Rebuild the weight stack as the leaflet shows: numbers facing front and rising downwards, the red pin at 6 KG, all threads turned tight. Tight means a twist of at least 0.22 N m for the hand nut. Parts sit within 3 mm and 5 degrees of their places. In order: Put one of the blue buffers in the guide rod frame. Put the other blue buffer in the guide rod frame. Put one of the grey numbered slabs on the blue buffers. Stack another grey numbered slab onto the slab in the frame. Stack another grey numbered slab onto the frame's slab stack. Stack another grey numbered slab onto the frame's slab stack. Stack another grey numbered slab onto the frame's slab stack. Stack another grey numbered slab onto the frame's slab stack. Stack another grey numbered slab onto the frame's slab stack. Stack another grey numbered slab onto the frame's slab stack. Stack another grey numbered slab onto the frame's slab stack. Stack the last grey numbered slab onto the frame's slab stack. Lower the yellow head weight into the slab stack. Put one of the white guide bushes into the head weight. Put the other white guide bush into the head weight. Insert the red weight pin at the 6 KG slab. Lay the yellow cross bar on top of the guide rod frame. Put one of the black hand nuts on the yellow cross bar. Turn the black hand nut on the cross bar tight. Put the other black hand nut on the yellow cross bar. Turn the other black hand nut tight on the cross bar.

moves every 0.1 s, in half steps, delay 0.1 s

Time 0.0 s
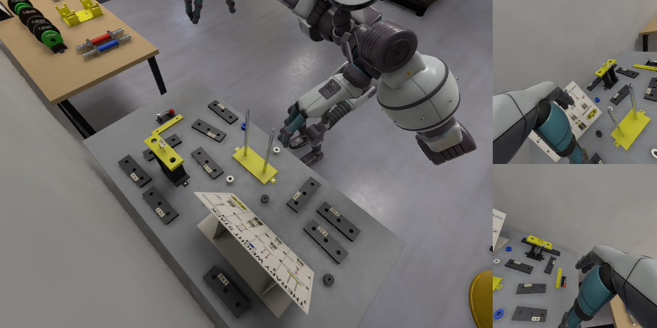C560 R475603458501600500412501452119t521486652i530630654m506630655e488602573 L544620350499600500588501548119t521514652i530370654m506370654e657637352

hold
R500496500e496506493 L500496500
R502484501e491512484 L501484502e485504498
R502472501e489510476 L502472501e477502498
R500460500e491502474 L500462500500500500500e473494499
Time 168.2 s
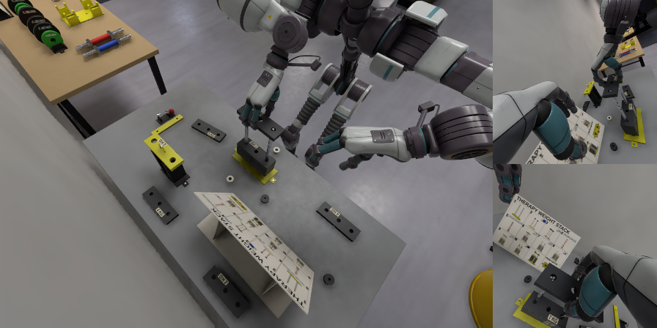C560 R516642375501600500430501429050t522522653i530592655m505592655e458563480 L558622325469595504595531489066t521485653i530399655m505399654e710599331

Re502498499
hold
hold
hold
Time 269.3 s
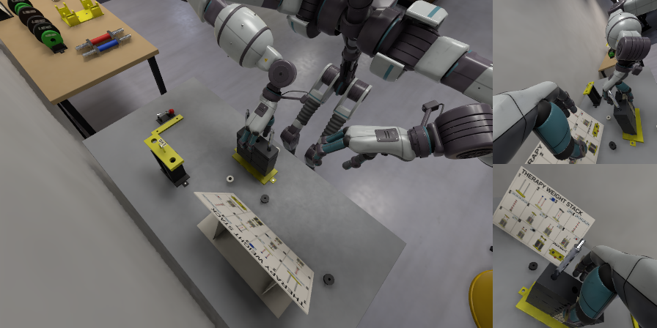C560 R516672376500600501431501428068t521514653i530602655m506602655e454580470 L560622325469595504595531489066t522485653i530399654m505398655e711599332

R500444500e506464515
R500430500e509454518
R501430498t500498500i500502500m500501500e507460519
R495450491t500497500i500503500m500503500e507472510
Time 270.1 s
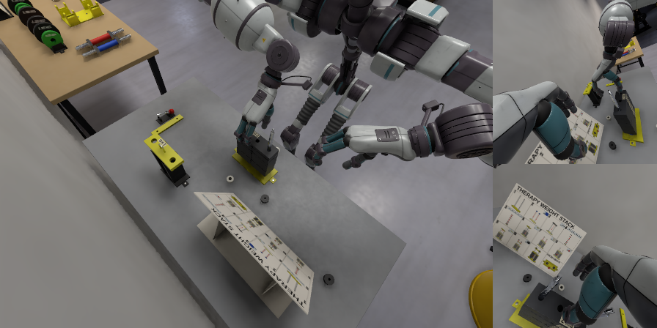C560 R512654369500600501431501427072t521512653i530604655m506604655e456570474 L560622325469595504595531489066t522485653i530399654m505398655e711599332

R413492419e499510490
R400496424e495520495
R390496435e494520500
R382500450e491520511
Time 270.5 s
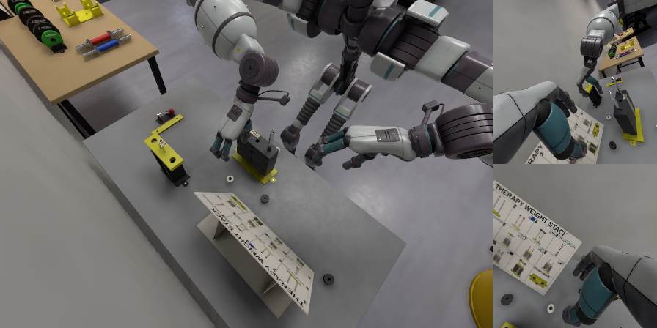C560 R493653352501600502431502427072t521512653i530604655m506605655e456572471 L560622325469595504595531489066t522485653i530399654m505398655e711599332

R378500464e488522518
R375504483e485524529
R371502501497502503500e485518542
R373506521e484518552
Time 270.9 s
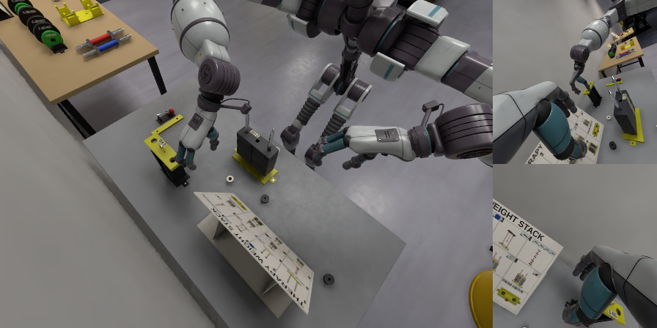C560 R467653345501600501431501427072t521512653i530604655m506605655e454577474 L560621325469595504595531489066t522485653i530399654m505398655e711599332

R377510537e482524561
R383510549e483524565
R391512562497502503500e485524571
R402510567e488518576
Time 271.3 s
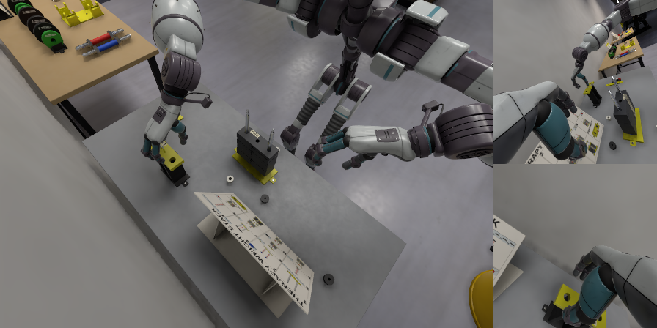C560 R441655354500600500431500428072t521512653i530604655m506605655e450581486 L560621325469595504594531489066t522485653i530399654m505398655e711599332

R417514567e491520571
R440514554e494516554
R463516537e497510534
R484510517
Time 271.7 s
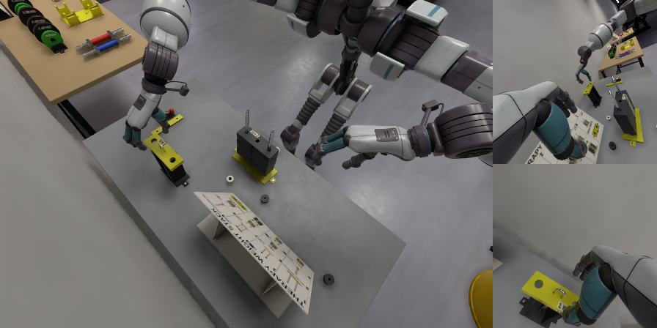C560 R425658366499600499430499428072t521512653i530604655m506605655e448585500 L560621325469595504594531489066t522485653i530399654m505398655e711599332

hold
hold
hold
hold
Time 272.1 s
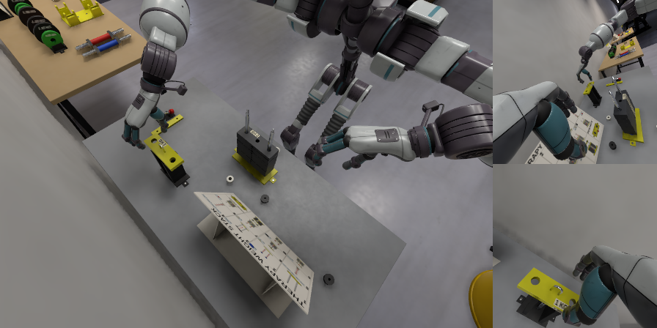C560 R424659367499600499430499428072t521512653i530604655m506605655e448586502 L560622325469595504595531489066t522485653i530399654m505398655e711599332

R516510489
R531522477
R532536474
R524544481
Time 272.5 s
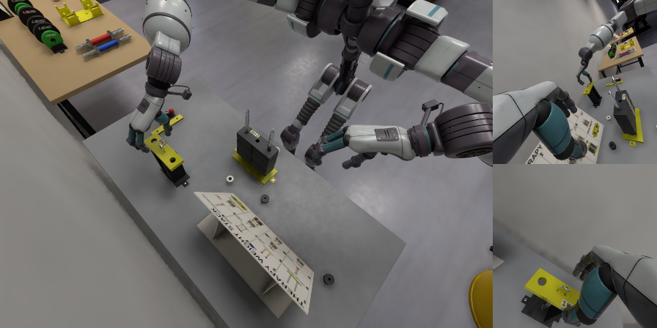C560 R428662365499600499430499428072t521512653i530604655m506605655e448587500 L560621325469595504595531489066t522485653i530399654m505398655e711599332

R514544490e498514486
R506538498e498512492
R500526500e499508498
R501522502
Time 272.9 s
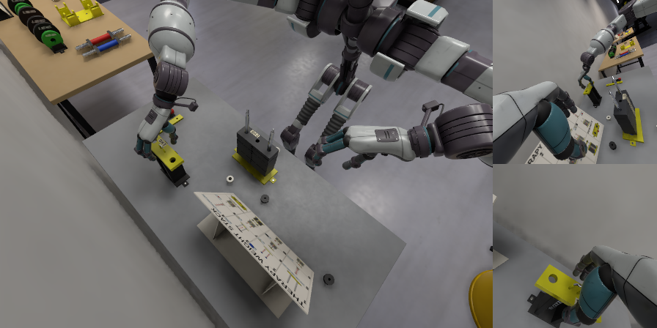C560 R430670363499600499430499428072t521512653i530604655m506605655e448590496 L560621325469595504595531489066t522485653i530399654m505398655e711599332

R500512500
R500506500
hold
Rt501503500i500498500m500498500
Rt501506500i500495500m500495500
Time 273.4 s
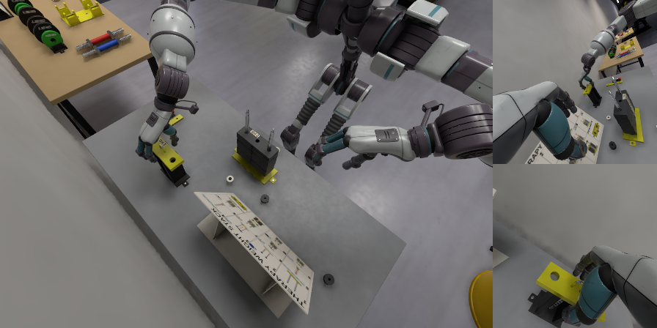C560 R430673363499600499430499428072t521512653i530604655m506605655e447591496 L560622325469595504595531489066t522485653i530399654m505398655e711599332

Rt500510500i500492500m500491500
Rt500511500i500490500m500490500
Rt500510500i500489500m500489500
Rt500509500i500497500m500497500
